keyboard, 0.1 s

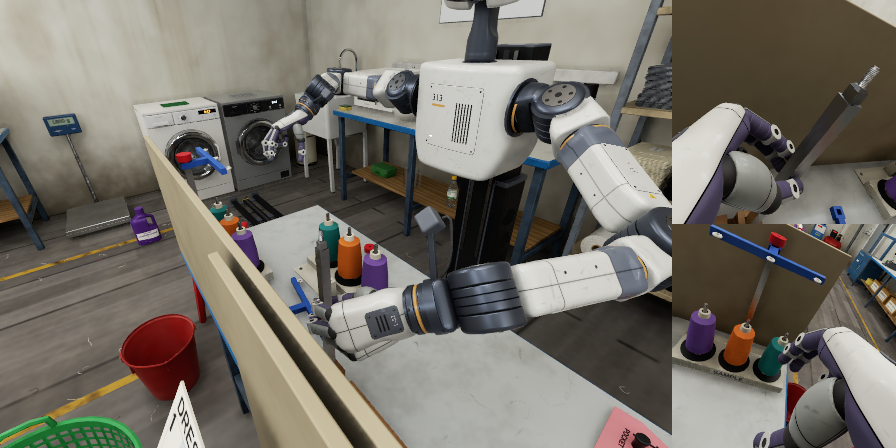R -156 297 932, -9 94 -32, -90 -21 -39, 73, tips 15 3 124, 24 91 126, 6 91 125, -10 40 66, -22 39 59. L -29 348 371, -49 50 71, 82 0 57, 11, tips 15 -31 125, 24 -57 126, 6 -58 126, -10 -40 66, -21 -39 59. Camera 535, -2 49 87, 100 4 0

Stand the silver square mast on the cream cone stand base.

L> x11 thumb 1 -8 -3 index 0 3 -1 middle 0 3 -2 ring 0 0 -1 little 0 0 -1
